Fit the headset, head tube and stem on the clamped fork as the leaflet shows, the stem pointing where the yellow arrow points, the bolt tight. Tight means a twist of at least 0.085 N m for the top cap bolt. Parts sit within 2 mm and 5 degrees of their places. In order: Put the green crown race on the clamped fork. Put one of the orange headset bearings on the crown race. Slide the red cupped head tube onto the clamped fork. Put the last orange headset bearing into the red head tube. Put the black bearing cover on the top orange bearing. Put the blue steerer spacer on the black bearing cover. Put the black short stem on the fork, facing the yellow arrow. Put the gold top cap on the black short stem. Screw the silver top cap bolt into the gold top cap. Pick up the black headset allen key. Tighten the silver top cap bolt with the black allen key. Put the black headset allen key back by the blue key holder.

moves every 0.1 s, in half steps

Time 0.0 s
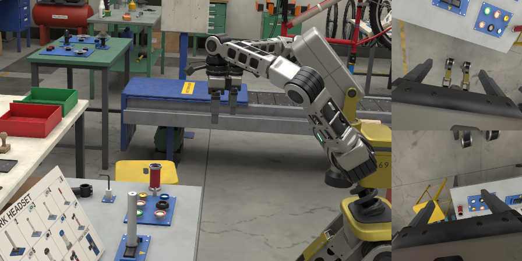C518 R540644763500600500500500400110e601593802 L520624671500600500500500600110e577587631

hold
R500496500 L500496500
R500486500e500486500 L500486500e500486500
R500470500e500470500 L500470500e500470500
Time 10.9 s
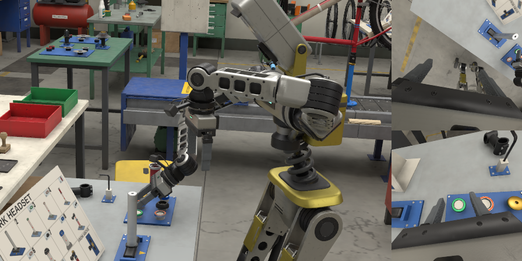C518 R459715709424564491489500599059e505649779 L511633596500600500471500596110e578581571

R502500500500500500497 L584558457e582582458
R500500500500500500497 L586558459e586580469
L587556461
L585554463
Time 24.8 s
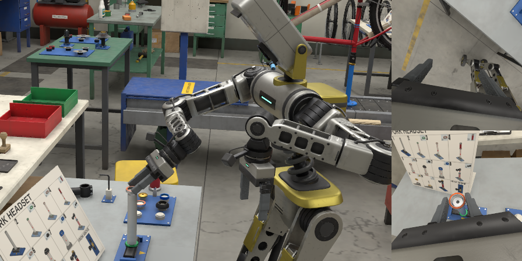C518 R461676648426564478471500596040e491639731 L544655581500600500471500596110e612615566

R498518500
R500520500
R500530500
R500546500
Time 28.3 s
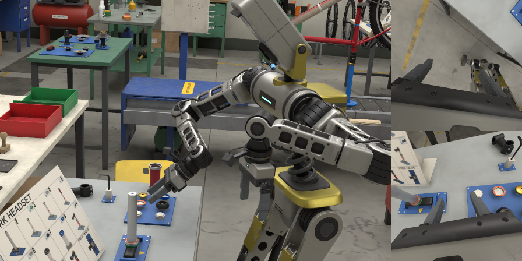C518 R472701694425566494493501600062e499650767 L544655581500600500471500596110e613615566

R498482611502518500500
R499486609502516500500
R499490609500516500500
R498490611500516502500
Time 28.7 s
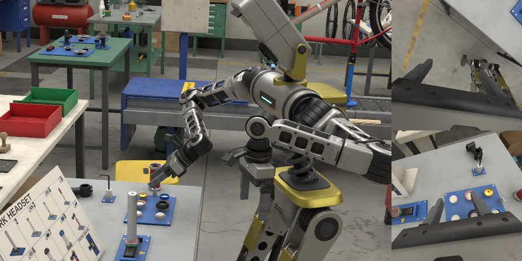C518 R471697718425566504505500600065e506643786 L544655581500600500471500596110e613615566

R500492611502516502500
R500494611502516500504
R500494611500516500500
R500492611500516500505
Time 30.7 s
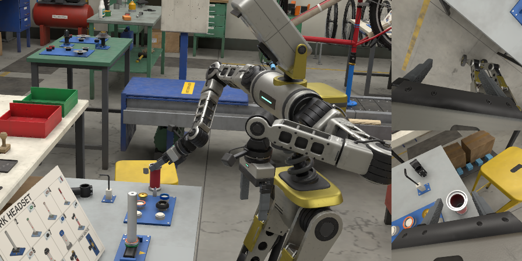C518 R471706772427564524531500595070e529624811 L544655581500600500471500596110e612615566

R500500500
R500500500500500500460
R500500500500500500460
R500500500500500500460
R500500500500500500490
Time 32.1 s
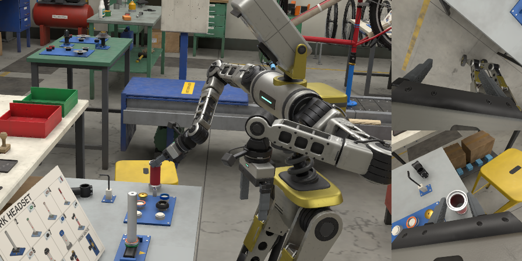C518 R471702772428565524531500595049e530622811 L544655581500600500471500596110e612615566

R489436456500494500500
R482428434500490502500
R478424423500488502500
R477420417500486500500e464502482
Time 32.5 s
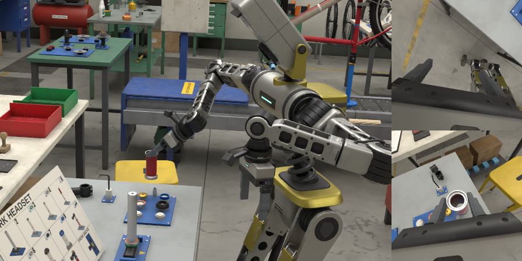C518 R467686757426565518524500597049e528621811 L544655581500600500471500596110e612615566

R477420415500486500500e457506477
R477420415500486502500e452508472
R479424418500486500500
R479420418500488500500
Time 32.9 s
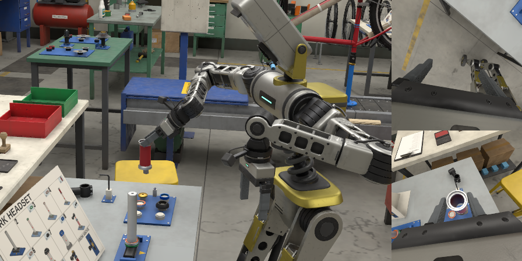C518 R463670740425566511514499599049e518622805 L544655581500600500471500596110e612615566

R479422416500488500500
R479422416500486502500
R479422418498486502500
R479420418498488500500
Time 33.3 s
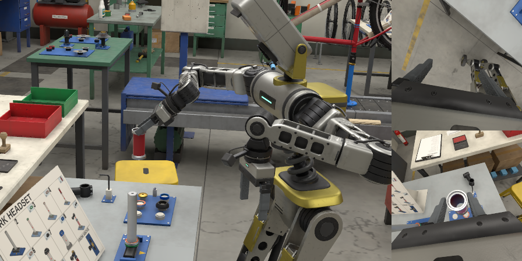C518 R458653722425566504505500600049e505622793 L544655581500600500471500596110e612615566

R479420418500488500500
R480424414500486502500
R482432408500486502500
R490450399500486502500e455476416
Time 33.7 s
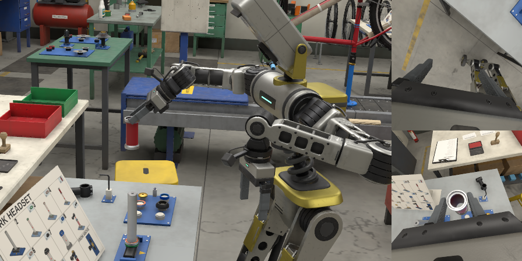C518 R454638703425566497495500600049e493617777 L544655581500600500471500596110e612615566

R497468392500484502500e462480411
R506492388498484502500e470490410
R512512388498486502500
R516526389500486502500
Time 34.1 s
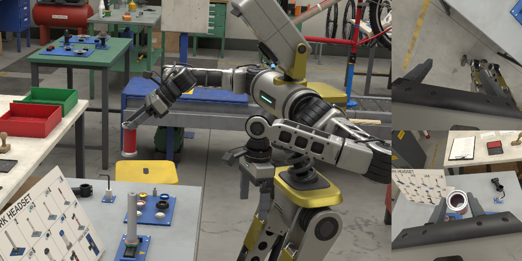C518 R456638679425565488484500599049e486615758 L544655581500600500471500596110e612615566

R518534391500486502500
R520536392500486502500
R519536396500486502500
R517532409498488502500
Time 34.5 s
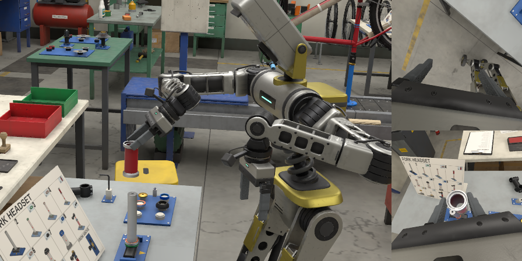C518 R460645656426565481475499597049e485618739 L544655581500600500471500596110e613615566

R513530429498492500500
R509534457500494500500
R505536483
R501524496
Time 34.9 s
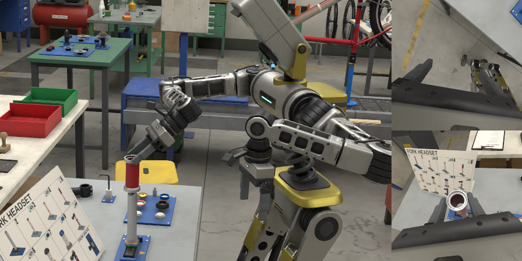C518 R461652648427565478471499596049e487621730 L544655581500600500471500596110e613615566

R500508500
hold
hold
R502506500
R502512500
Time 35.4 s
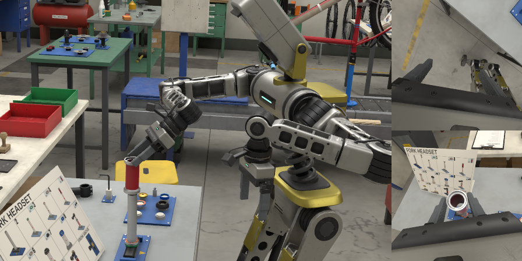C518 R461653648427565478471500596049e487622730 L544655581500600500471500596110e613615566

R502516500
R500518500
R500530502
R500542502
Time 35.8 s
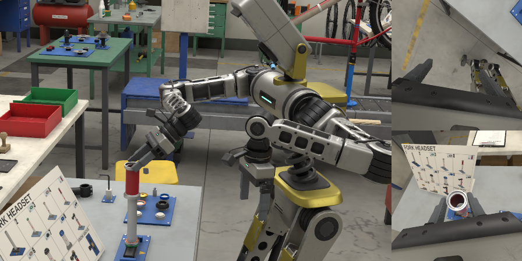C518 R461658648427564478471500596049e487625731 L544655581500600500471500596110e613615566

R502560500
R502574500
R502582500
R500582500
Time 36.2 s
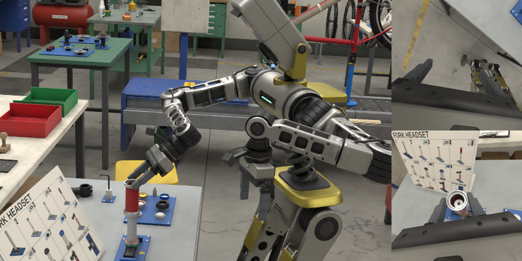C518 R461673648427564478472500596049e489632731 L544655581500600500471500596110e613615566

R502582500
R502578500
R500564500
R500548500
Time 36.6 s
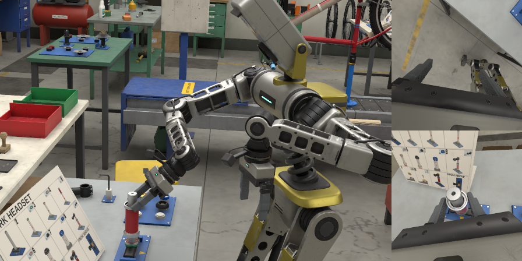C518 R461690648427564478471500596049e492640730 L544655581500600500471500596110e613615566

R502532500
R502522500
hold
R500502500
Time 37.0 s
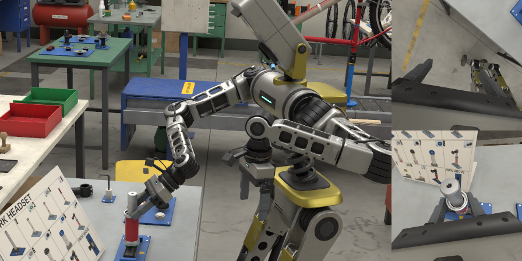C518 R461695648427565478471500596049e493643729 L544655581500600500471500596110e613615566

hold
hold
R500500500500500500522
hold
hold
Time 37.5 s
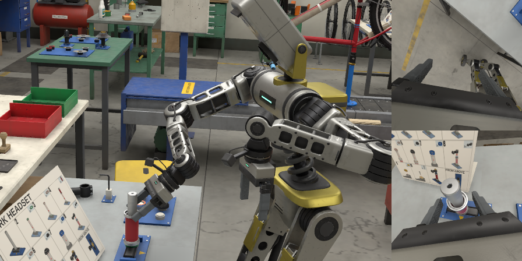C518 R461695648427565478471500596071e493643729 L544655581500600500471500596110e613615566

hold
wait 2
R523492508
R546486518
R558488542500502500500
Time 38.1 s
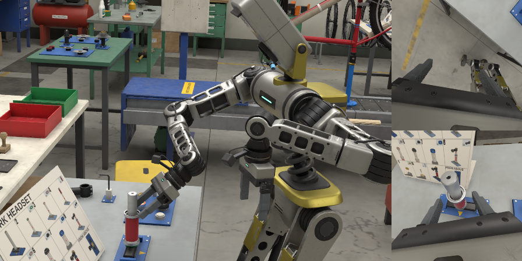C518 R468693651427564478471500596071e493643731 L544655581500600500471500596110e613615566

R558498568500504500497
R546512591500506500500
R532522604500508500500
R518528612500508500500
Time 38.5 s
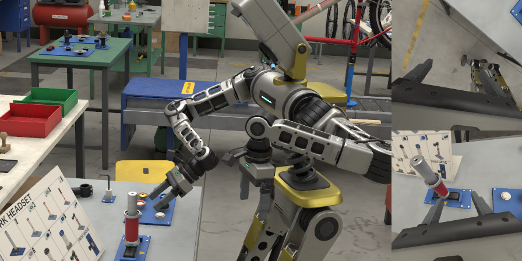C518 R476696670426564481475500597068e493645744 L544655581500600500471500596110e613615566

R508528613500508500496e507496592
R494530612500508500500
R482528611500508500500
R470530609502508500500
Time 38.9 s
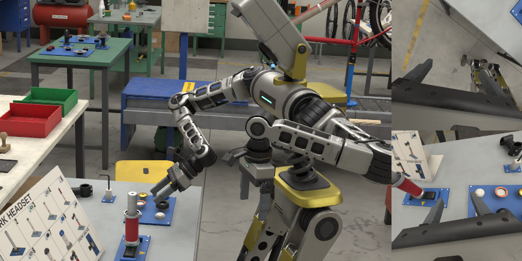C518 R474702694425564485481501598064e495644765 L544655581500600500471500596110e613615566

R461528605502508500496
R457528604500508500500
R455526602500508500500
R458524595500506500500
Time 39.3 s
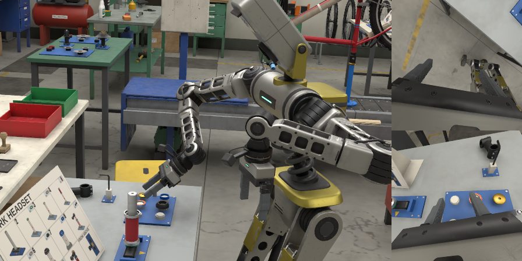C518 R465708716424564490487500599060e502638783 L544655581500600500471500596110e613615566

R465524581500504500500e525474547
R477528555500504500500
R488532526
R496522510
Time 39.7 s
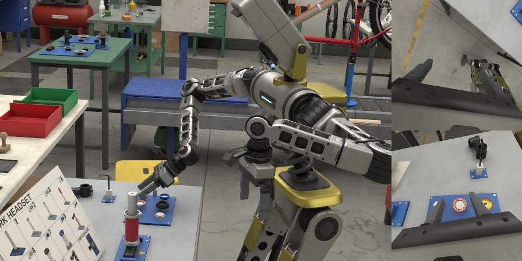C518 R461714726424564491489500599060e506636789 L544655581500600500471500596110e613615566

hold
R500500500
hold
R500504500
R500518500
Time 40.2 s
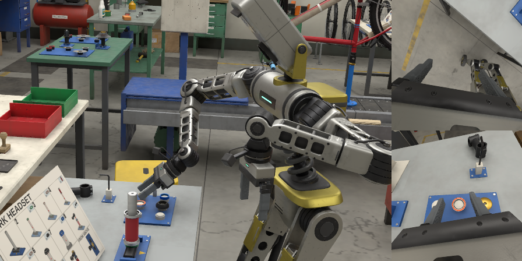C518 R461715726424564491489500599060e506636789 L544655581500600500471500596110e613615566

R498532498
R498540498
R500536500
R502522500
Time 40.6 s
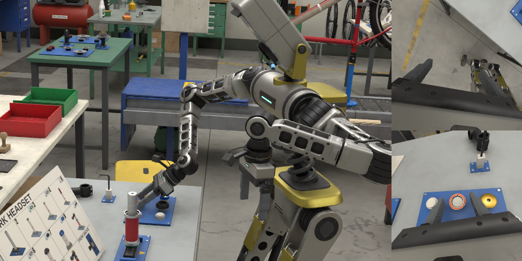C518 R461722726424564491489500599060e505640786 L544655581500600500471500596110e613615566

hold
hold
R500500500500500500460
R500500500500500500460
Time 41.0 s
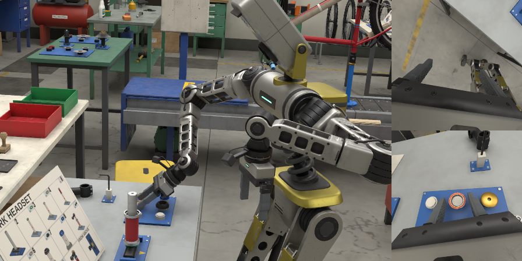C518 R461723726424564491489500599040e505641786 L544655581500600500471500596110e613615566

R500500500500500500460
R500500500500500500490
R500500500500500500490
R500500500500500500490
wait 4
R500484500
R500466498
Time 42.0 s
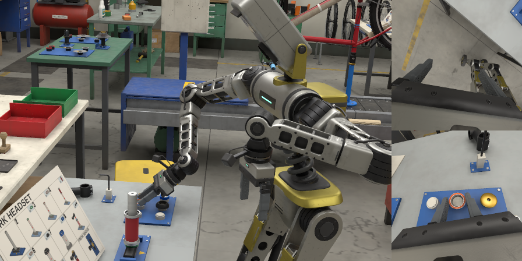C518 R461720726424564491489500599040e505640787 L544655581500600500471500596110e613615566

R499452480
R499446457500498500500
R498440437500496500500
R500434425500494500500
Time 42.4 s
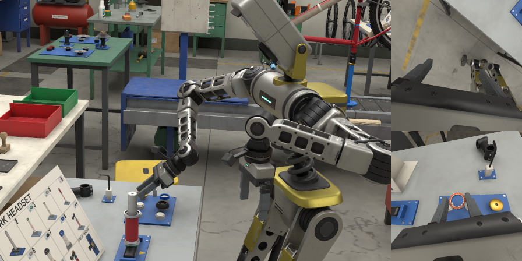C518 R461708716424564490487500599040e503637785 L544655581500600500471500596110e613615566

R501430419500494500500e463482455
R501430417500494500500e462482449
R499430417500494500500
R499430417500494500500
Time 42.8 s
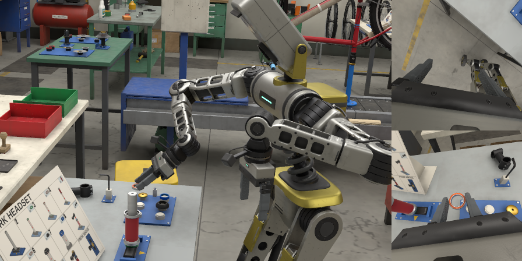C518 R461693698425564486482500598040e495634775 L544655581500600500471500596110e612615566

R499430417
R501430419500496500500
R501430419500494500500
R499430417500494500500
